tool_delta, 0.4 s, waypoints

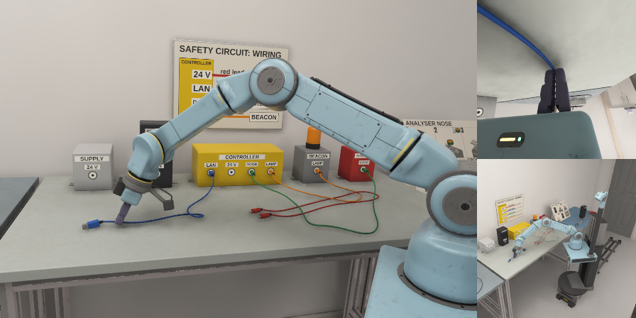R -267 388 844, -40 91 -9, 20 -1 -98, 3. Base. Camera 1230, 1 25 97, 100 -6 0

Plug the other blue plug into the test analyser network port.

R548505479505501512498 B500500500
